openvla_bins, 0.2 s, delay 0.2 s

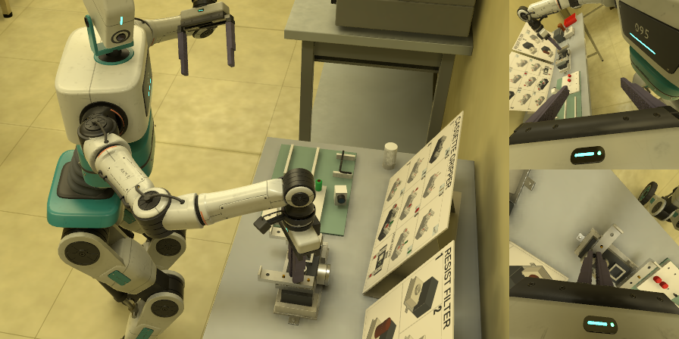R 92 232 1537, 2 76 65, -33 -61 72, 8. L -127 -279 1878, 6 98 -18, -92 12 37, 128. Base. Camera 1269, -2 -76 -65

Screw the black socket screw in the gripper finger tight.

128 128 128 128 128 128 46 128 128 128 128 128 128 255 128 128 128
